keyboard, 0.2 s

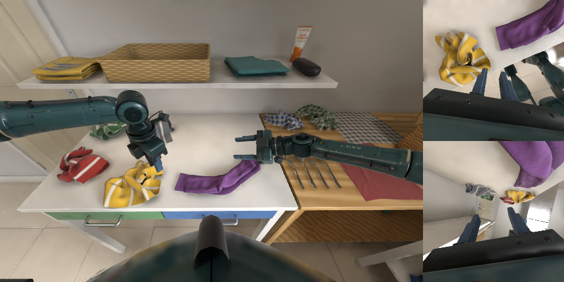R 100 405 395, -88 37 30, -14 40 -91, 59. L -179 383 299, 0 100 0, 78 0 -63, 26. Base. Head 0 43. Camera 1368, 0 68 73, 100 0 0

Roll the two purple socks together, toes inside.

R> d9 r4 s1 k10 e9 j5
